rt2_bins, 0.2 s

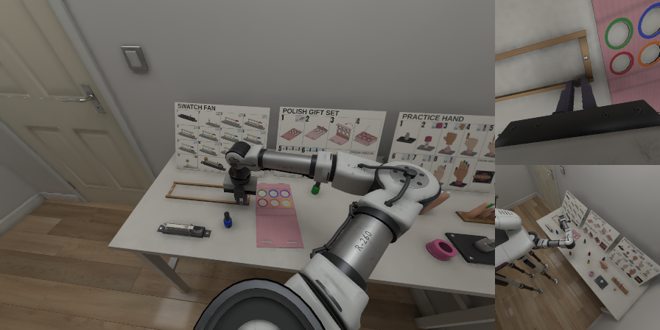R 620 94 22, 0 0 -100, 3 -100 0, 15. Base. Camera 252 13 546, 73 11 -67, 15 -99 0

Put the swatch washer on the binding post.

0 128 128 129 128 128 128 255 128 128 128
